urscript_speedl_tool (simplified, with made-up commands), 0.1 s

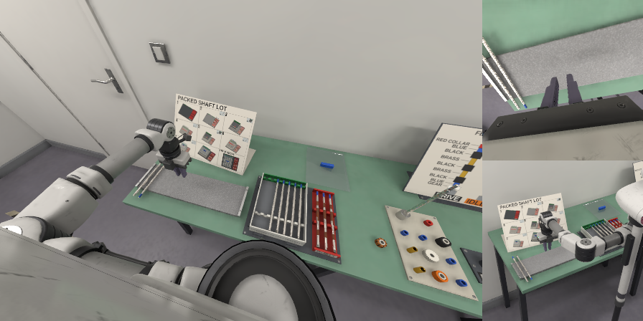R -249 538 403, 0 100 -1, 96 0 -28, 17. Base. Head 16 49. Camera 1439, 0 75 66, 100 0 0

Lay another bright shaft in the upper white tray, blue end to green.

speedl(in_tool([-0.008, -0.230, 0.025, 0.00, 0.00, 0.00]), a=5)
rq_move(215)
set_base([0.000, 0.000, 0.00])
set_head([0.00, 0.00])
